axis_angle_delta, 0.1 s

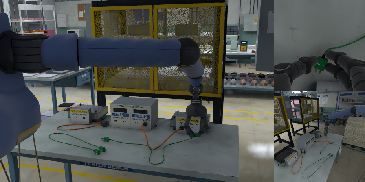R 755 -748 52, 6 -2 -100, 2 100 -2, 16, tips 0 -16 177, 15 23 181, -15 23 178. Base. Camera -834 -929 700, 92 30 -24, 31 -95 -3

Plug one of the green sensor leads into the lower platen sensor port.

position: 2.1 1.5 1.2; rotation: -0.21 -0.07 0.97 9.0; gripper: 0.1; thumb: 0.0 1.6 -0.6; index: 0.0 0.0 0.0; middle: 0.0 -2.2 -0.9
base: 0.0 0.0 0.0
